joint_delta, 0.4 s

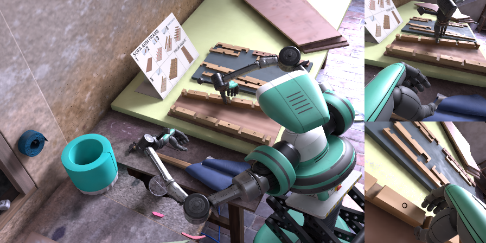R joints 140 14 -115 82 90 -103 124, 619 -104 94, -7 -5 -100, 39 -92 2, 40, tips 15 19 124, 21 74 125, 4 75 125, -12 75 122, -27 77 109. L joints 100 78 -60 91 138 -89 -12, 499 295 172, -48 -46 -75, -70 71 1, 31, tips 15 -24 124, 22 -70 126, 4 -70 125, -13 -71 121, -27 -72 109. Torso joints 63. Base. Camera -406 944 1445, 57 -41 -71, -68 -73 -12

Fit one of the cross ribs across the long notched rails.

R530498528470510459458501t500500500i500500500m500501500r500500500l500500500 L500499500499500500500501t500500500m500500500r500499500l500500500 B500500500
